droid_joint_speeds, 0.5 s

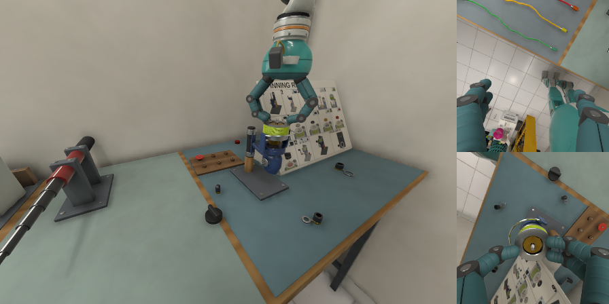R joints 100 105 -98 126 100 -75 23, 327 -381 184, 1 0 -100, 96 28 1, 36, tips 0 -27 130, 12 26 131, -12 26 131. L joints 58 99 -17 125 -61 108 -33, 290 343 337, 1 0 -100, 10 -100 0, 126, tips 0 75 145, 12 -74 147, -12 -74 147. Torso joints 485. Base. Head -46 26. Camera 172 -66 271, 63 -65 -43, -72 -70 0

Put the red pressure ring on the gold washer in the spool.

[0.09, 0.04, 0.10, -0.02, 0.12, -0.17, -0.03, 0.71, 0.000, 0.000, 0.000, 0.000, 0.000, 0.000, 0.000, 0.000, 0.000, 0.00, 0.00, 0.00, 0.00, 0.00, 0.00, 0.00, 0.00, 0.000, 0.000, 0.000, 0.000, 0.000, 0.000, 0.000, 0.000, 0.000, 0.000, 0.000, 0.000, 0.000, 0.00, 0.00]
